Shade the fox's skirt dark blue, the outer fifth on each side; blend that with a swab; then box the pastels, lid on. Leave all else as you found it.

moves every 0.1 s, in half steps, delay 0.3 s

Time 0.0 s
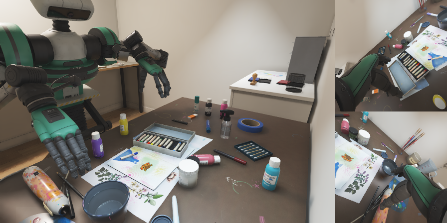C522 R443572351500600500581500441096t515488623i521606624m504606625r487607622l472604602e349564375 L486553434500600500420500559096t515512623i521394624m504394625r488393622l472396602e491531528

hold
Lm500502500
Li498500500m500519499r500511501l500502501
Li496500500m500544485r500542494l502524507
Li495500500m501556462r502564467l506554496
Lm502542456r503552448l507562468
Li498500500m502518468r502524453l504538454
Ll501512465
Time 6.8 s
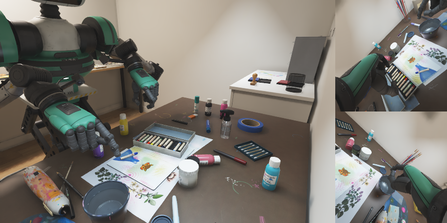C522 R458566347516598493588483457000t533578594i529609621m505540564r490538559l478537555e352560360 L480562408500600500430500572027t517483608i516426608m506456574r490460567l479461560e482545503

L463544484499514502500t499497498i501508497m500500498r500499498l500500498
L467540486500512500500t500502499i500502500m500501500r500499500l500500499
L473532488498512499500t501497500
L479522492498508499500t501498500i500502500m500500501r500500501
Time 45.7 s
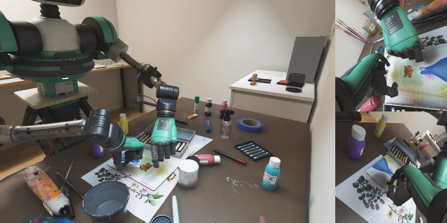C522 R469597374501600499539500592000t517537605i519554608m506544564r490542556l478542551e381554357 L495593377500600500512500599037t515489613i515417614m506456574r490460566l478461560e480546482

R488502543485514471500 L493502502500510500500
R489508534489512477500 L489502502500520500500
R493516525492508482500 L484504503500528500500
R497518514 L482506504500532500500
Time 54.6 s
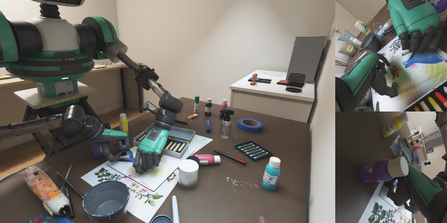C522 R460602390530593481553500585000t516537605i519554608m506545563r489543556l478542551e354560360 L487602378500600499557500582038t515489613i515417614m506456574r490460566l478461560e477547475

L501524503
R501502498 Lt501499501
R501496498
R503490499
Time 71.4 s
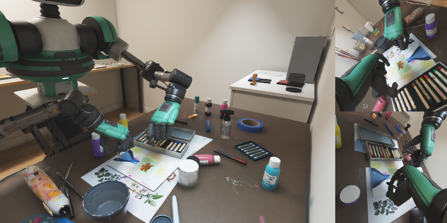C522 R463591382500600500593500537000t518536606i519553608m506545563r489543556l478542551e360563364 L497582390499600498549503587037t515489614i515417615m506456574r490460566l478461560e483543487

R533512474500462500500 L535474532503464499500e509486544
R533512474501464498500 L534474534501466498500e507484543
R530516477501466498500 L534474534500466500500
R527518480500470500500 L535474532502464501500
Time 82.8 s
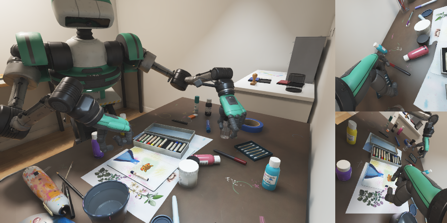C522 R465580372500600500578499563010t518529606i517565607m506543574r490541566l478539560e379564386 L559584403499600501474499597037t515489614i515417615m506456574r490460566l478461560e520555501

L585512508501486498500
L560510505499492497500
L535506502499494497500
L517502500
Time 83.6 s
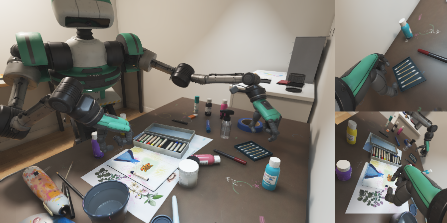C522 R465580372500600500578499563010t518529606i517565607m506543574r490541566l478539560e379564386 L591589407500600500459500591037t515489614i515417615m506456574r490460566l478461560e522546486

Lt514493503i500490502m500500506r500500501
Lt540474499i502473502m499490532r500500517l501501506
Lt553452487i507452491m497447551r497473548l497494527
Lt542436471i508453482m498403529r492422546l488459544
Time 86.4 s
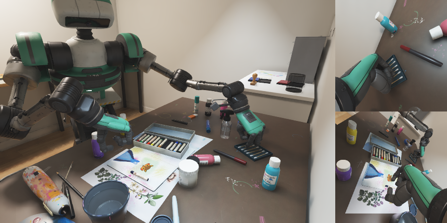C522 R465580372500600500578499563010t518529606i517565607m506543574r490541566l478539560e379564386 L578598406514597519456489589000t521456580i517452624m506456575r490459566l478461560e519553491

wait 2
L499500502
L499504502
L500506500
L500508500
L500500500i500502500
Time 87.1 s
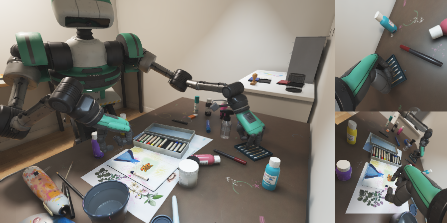C522 R465580372500600500578499563010t518529606i517565607m506543574r490541566l478539560e379564386 L578599406514597518456490589000t521456580i517452624m506456575r490459566l478461560e519554491

hold
Li500501500
Li500498501
hold
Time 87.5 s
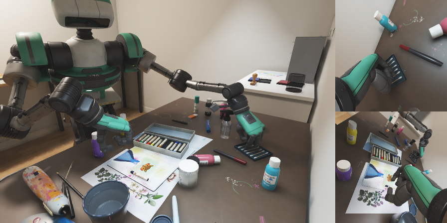C522 R465580372500600500578499563010t518529606i517565607m506543574r490541566l478539560e379564386 L579599406514597518456490589000t521456580i517453624m506456575r490459566l478461560e519554491

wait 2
L497498501i499498501
hold
L491498501i500499500
L485498501
L484498503
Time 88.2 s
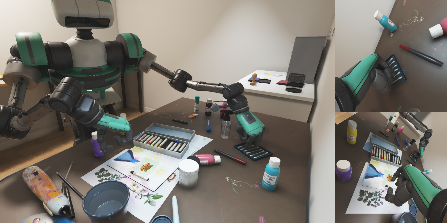C522 R465580372500600500578499563010t518529606i517565607m506543574r490541566l478539560e379564386 L578599406514597518456490589000t521456580i517452624m506456575r490459566l478461560e519554491

L488498504i500502500
L493498506
L497500508
L496500505i500499500
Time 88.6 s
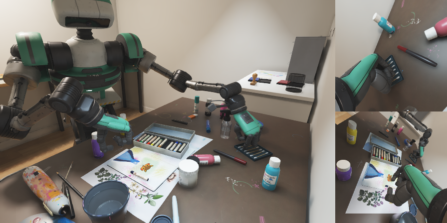C522 R465580372500600500578499563010t518529606i517565607m506543574r490541566l478539560e379564386 L576599406514597518456490589000t521456580i517452624m506456575r490459566l478461560e519555493

hold
L501494498
L507488494i499497501
L520488482i500500501
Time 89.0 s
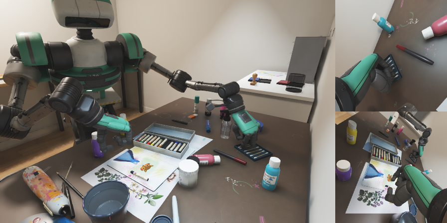C522 R465580372500600500578499563010t518529606i517565607m506543574r490541566l478539560e379564386 L575599407514597518456490589000t521456580i517453624m506456575r490459566l478461560e519555495

L531494473
L523500479
L507504492
L500506500
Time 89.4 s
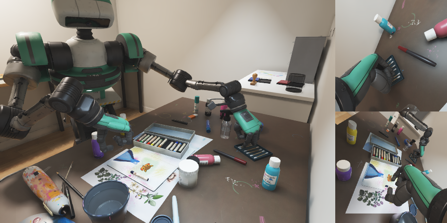C522 R465580372500600500578499563010t518529606i517565607m506543574r490541566l478539560e379564386 L577597405514597518456490589000t521456580i517450625m506456575r490459566l478461560e519554491

L501506503
L500506500
L500504500
L495502502
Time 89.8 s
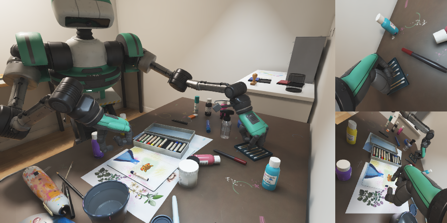C522 R465580372500600500578499563010t518529606i517565607m506543574r490541566l478539560e379564386 L580598402514597518456489589000t521456580i518453624m506456575r490459566l478461560e519552487

L491500507
L488498508
L489498507
L489498507
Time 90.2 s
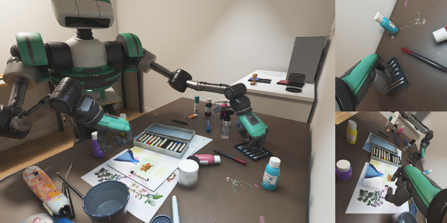C522 R465580372500600500578499563010t518529606i517565607m506543574r490541566l478539560e379564386 L579599403514597518456489589000t521456580i518453624m506456575r490459566l478461560e519553487

L493500508
L497500509
L497500509
hold
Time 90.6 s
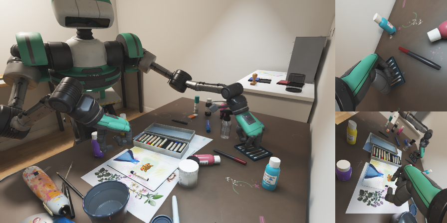C522 R465580372500600500578499563010t518529606i517565607m506543574r490541566l478539560e379564386 L577599404514597518456490589000t521456580i518453624m506456575r490459566l478461560e519554490

L499498502
L501492498i499498501
L502486494
L509488486
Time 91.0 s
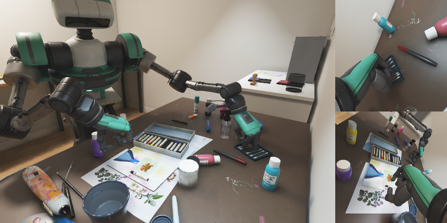C522 R465580372500600500578499563010t518529606i517565607m506543574r490541566l478539560e379564386 L576599406514597518456490589000t521456580i518454624m506456575r490459566l478461560e519555492

L515492478
L517496470
L516500470i500501500
L510504480
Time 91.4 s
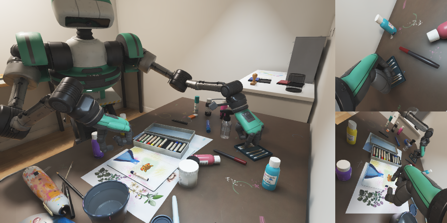C522 R465580372500600500578499563010t518529606i517565607m506543574r490541566l478539560e379564386 L577597404514597518456490589000t521456580i517452625m506456575r490459566l478461560e519554490

L503506492
L500508500
L501508503
hold
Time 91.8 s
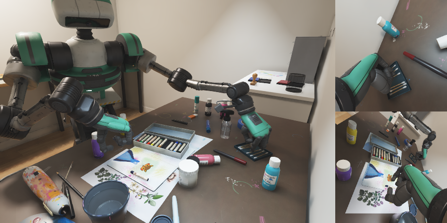C522 R465580372500600500578499563010t518529606i517565607m506543574r490541566l478539560e379564386 L580597399514597519456489589000t521456580i517452625m506456575r490459566l478461560e518551482

L498502499
L496500494
L495500490
L496498488
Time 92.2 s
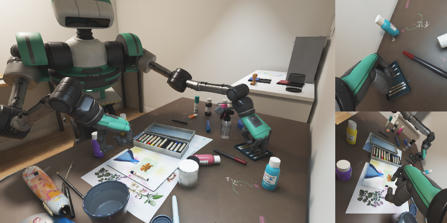C522 R465580372500600500578499563010t518529606i517565607m506543574r490541566l478539560e379564386 L581599399514597519456489589000t521456580i517453624m506456575r490459566l478461560e518551482

L498498489
L502500490
L503500492
L501498496
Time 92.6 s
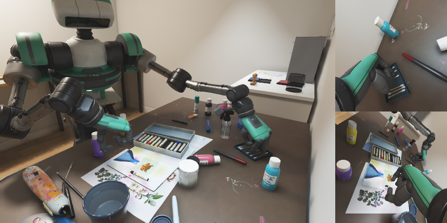C522 R465580372500600500578499563010t518529606i517565607m506543574r490541566l478539560e379564386 L580599397514597518456490589000t521456580i517453624m506456575r490459566l478461560e517551480

hold
L499492502
L500484506
L505472517
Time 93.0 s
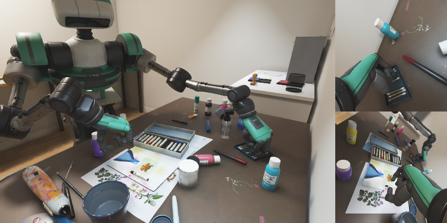C522 R465580372500600500578499563010t518529606i517565607m506543574r490541566l478539560e379564386 L580599395514597519456489589000t521456580i517453624m506456575r490459566l478461560e517550478

L512464526
L520460533
L523460536
L520466533
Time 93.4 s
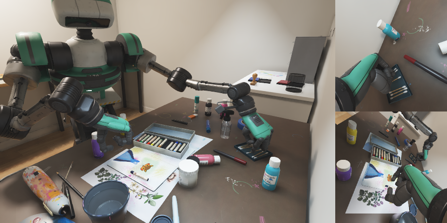C522 R465580372500600500578499563010t518529606i517565607m506543574r490541566l478539560e379564386 L581596397515597519456490589000t521456580i517453624m506456575r490459566l478461560e518550480

L515474523
L508486512
hold
hold
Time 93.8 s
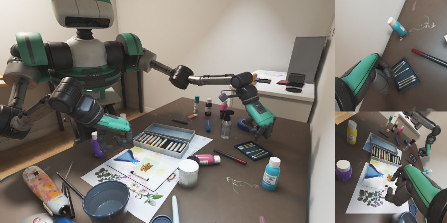C522 R465580372500600500578499563010t518529606i517565607m506543574r490541566l478539560e379564386 L585588404515597518456490589000t521456580i517453624m506456575r490459566l478461560e520548485

hold
Lt500500502i499496501
Lt499501517i498482504
Lt497518538i497467505
Lt495546541i498449500
Lt496551526l501500500
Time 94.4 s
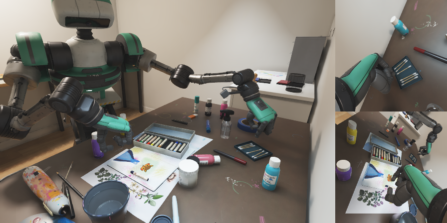C522 R465580372500600500578499563010t518529606i517565607m506543574r490541566l478539560e379564386 L586586405514597518456490589000t521456581i517453624m506456575r490459566l478461560e521547485

Lt497539507i500471495
Lt499518498
Lt499507498
Lt500503499
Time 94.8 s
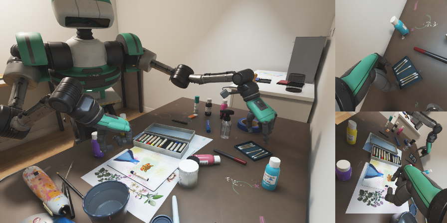C522 R465580372500600500578499563010t518529606i517565607m506543574r490541566l478539560e379564386 L586586405514597518456490589047t516494625i515406627m506456575r490459566l478461560e521547485

Lt500499500i500501500
L499500502498500499500t500493501i500507501
Lt500487501i500512501
L501502503497500501500t500487500i500509500
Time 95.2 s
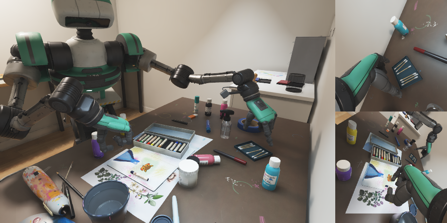C522 R465580372500600500578499563010t518529606i517565607m506543574r490541566l478539560e379564386 L586586405514597518456490589070t515512623i515396624m506456575r490459566l479461560e521547485

L504502501497500503500t500488494
L506504502496500505500t500488487i500506491
L504504501t500488484i500509485
L504504501495500502500t501490488i501510483
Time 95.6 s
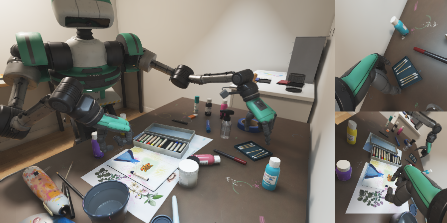C522 R465580372500600500578499563010t518529606i517565607m506543574r490541566l478539560e379564386 L586586405514597517456491589052t515500624i515409626m506456575r490459566l479461560e521548486

L504504501495500502500t501489493i501509489
L503504503497500503500t502490497i502510495
L503504503497500503500t501487499i501510499
L504504501497500503500t501492500i502512500
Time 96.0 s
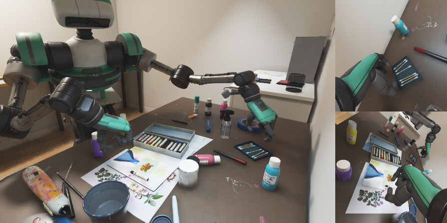C522 R465580372500600500578499563010t518529606i517565607m506543574r490541566l478539560e379564386 L587588405512598514457492590031t516485609i515420612m506456575r490459566l479461560e521548486

L504504501497500503500i501512500
L502504501495500502500t500498500i500505500
L503504503495500502500t500496500i500505500
L503504503497500503500t500499500i500501500
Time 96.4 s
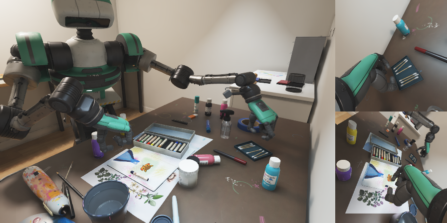C522 R465580372500600500578499563010t518529606i517565607m506543574r490541566l478539560e379564386 L588589406509599512457493590012t517471607i517432608m506456575r490459566l479461560e521548486

L503504503497500503500t500499498i501508497m500500498r500500499l500500499
L504504501497500503500t500501500i500502500m500500499r500501500l501500500
L503506503497500503500t500498499i500502499
L504504501495500502500t501491497i501506497m500500499r500500499l501499499
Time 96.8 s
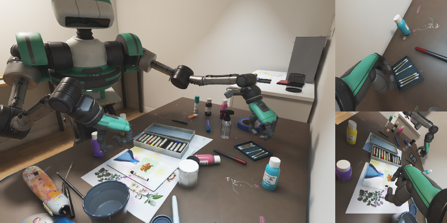C522 R465580372500600500578499563010t518529606i517565607m506543574r490541566l478539560e379564386 L588590406507599509457495590004t517468607i518440608m506456574r490459566l479461560e521548487

L504504501495500502500t500498500i500499500m500500501r500500501l500499500
L504504501497500503500t500501501i500497501
L503504503497502503500t499502502r500500501l500500501
L504504501497502503500
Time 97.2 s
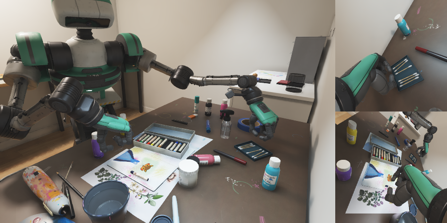C522 R465580372500600500578499563010t518529606i517565607m506543574r490541566l478539560e379564386 L589591406505600506457497590000t518465605i519444606m506457573r490460566l479461559e521548487

L503506503497500503500
L504504501495500502500
L503504503495500502500
L503504503497500503500
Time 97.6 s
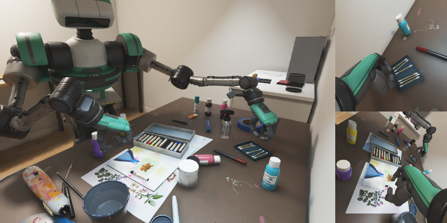C522 R465580372500600500578499563010t518529606i517565607m506543574r490541566l478539560e379564386 L590592407503600503458498591001t517465606i519441607m506456574r490460566l479461560e521548486

hold
hold
hold
L500500500
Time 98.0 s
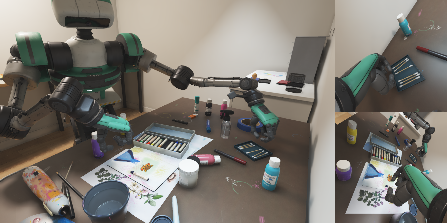C522 R465580372500600500578499563010t518529606i517565607m506543574r490541566l478539560e379564386 L590593407501600500458500591001t517465606i519441607m506456574r490460566l479461560e521548486

hold
L493502495500502500500
L483506489500504500500
L468512482500506500500
L458518476500508500500
L459522478500508500500
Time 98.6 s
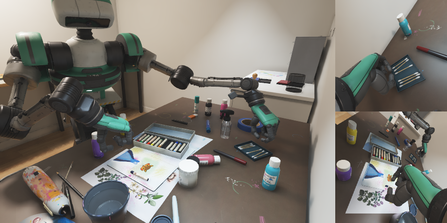C522 R465580372500600500578499563010t518529606i517565607m506543574r490541566l478539560e379564386 L590594407500600500458500591001t517465606i519441607m506456574r490460566l479461560e520548486

L470526483500508500500
L483524489
L493520495
L498512499
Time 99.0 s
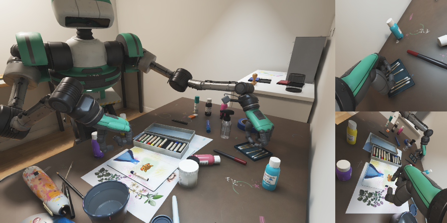C522 R465580372500600500578499563010t518529606i517565607m506543574r490541566l478539560e379564386 L583597402501600500463500593001t517465606i519441607m506456574r490460566l479461560e519553487

L499504502
hold
hold
hold
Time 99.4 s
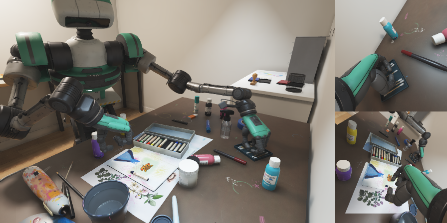C522 R465580372500600500578499563010t518529606i517565607m506543574r490541566l478539560e379564386 L580602401500600500465500594001t517465606i519441607m506456574r490460566l479461560e518554486

L500502500
L500506500
L500508500
L500508500
L500508500
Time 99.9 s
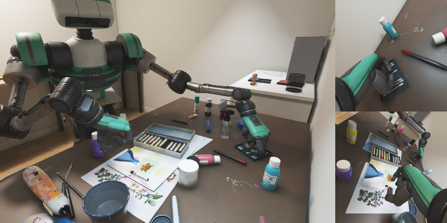C522 R465580372500600500578499563010t518529606i517565607m506543574r490541566l478539560e379564386 L580602401500600500465500594001t517465606i519441607m506456574r490460566l479461560e518554486

L500508500
L500498500i499500501
L499498502
hold
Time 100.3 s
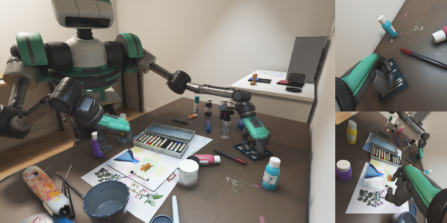C522 R465580372500600500578499563010t518529606i517565607m506543574r490541566l478539560e379564386 L580604401501600500465500594001t517465606i519441607m506456574r490460566l479461560e517555486

hold
hold
hold
hold
Lt500496500i500505500
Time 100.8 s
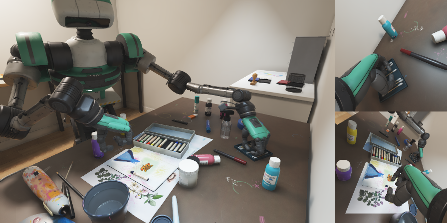C522 R465580372500600500578499563010t518529606i517565607m506543574r490541566l478539560e379564386 L580604401501600500465500594001t517465606i518441608m506456574r490460566l479461560e517555486

Li501505500
Li501505500
Lt501498500i501505500
Lt500497500
Lt500497500
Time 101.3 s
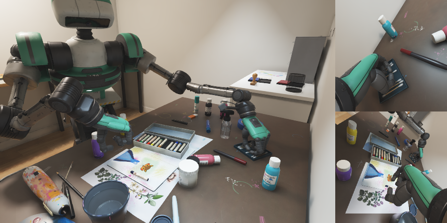C522 R465580372500600500578499563010t518529606i517565607m506543574r490541566l478539560e379564386 L580604401501600500465500594000t517461606i519445608m506457574r490460566l479461560e517555486

Lt500499498i500503498
Lt501495496i501507495m500500498r500500497l500500498
Lt502491494i502510493m500500497
Lt502490494m500500497r500500497l501500497
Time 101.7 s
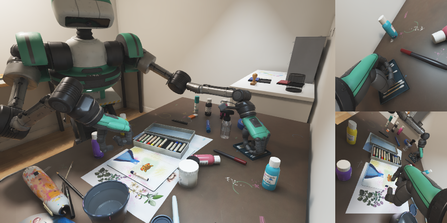C522 R465580372500600500578499563010t518529606i517565607m506543574r490541566l478539560e379564386 L580603401501600500465500594000t517460607i519447609m506457574r490460566l479461560e517555486

Li502510493m500500497r500500497
Lm500500497r500500497l501499498
Lm500500497r500500497l501500498
Li502510494m500500497r500500497l500500498
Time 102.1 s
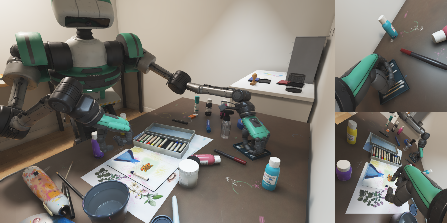C522 R465580372500600500578499563010t518529606i517565607m506543574r490541566l478539560e379564386 L580604401501600500465500594000t518460606i519448608m506456571r490460563l479461557e517555486

Lt500493497i501507496m500500497l500500498
Lt500495498i501506497m500500497r500499498l500499498
hold
hold
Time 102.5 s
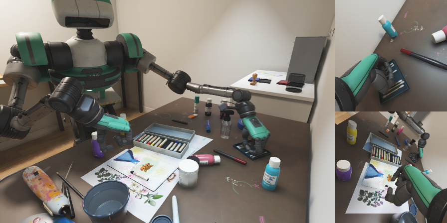C522 R465580372500600500578499563010t518529606i517565607m506543574r490541566l478539560e379564386 L580604401501600500465500594000t518460606i519448608m506456567r490460560l479460555e517555486

Lt501494497m500499501r500499500
hold
Lt501493496i501507496
hold
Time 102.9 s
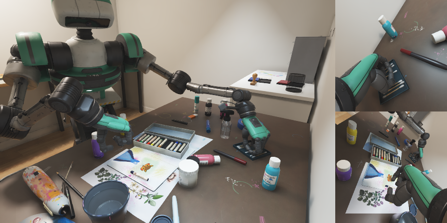C522 R465580372500600500578499563010t518529606i517565607m506543574r490541566l478539560e379564386 L580604401501600500465500594000t517460606i520448608m506456565r490459559l479459553e517555486

hold
Lt500495497i499505497
Lt500496498i499503498m500501501r500500501l500500501
hold
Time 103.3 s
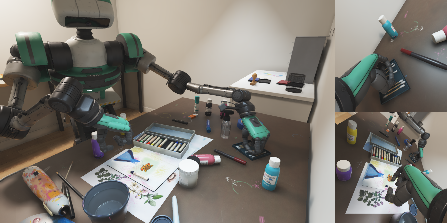C522 R465580372500600500578499563010t518529606i517565607m506543574r490541566l478539560e379564386 L580603401501600500465500594000t518460606i521449608m506455566r490459559l479459553e517555486

hold
hold
hold
hold
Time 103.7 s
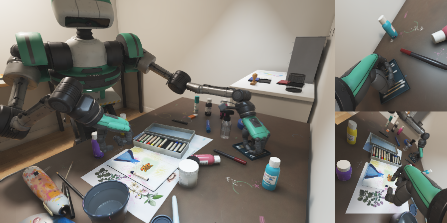C522 R465580372500600500578499563010t518529606i517565607m506543574r490541566l478539560e379564386 L580604401501600500465500594000t517460606i520448608m506456567r490459559l478459554e517555486

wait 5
Lt501495497i500504497
hold
L500496500
L500490500
L500482500t502494497i501506497
